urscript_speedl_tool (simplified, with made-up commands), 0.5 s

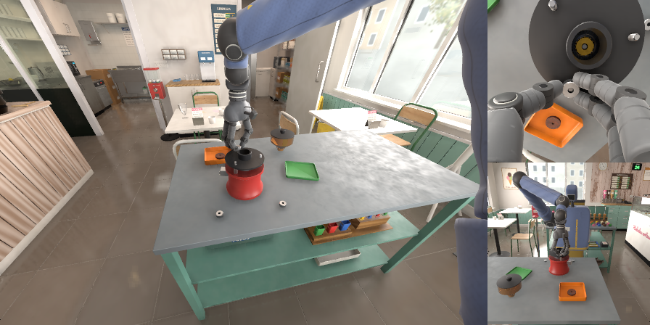R -21 316 582, 0 100 0, -75 0 -67, 13, tips 0 -19 176, 15 15 177, -15 18 178. Camera 1336, 0 57 82, 100 0 0

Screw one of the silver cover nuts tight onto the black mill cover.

speedl(in_tool([0.001, -0.001, -0.001, 0.00, 0.00, 0.23]), a=5)
rq_move(255)
set_thumb([0.000, 0.014, -0.007])
set_index([0.000, -0.010, -0.003])
set_middle([0.000, -0.015, -0.006])
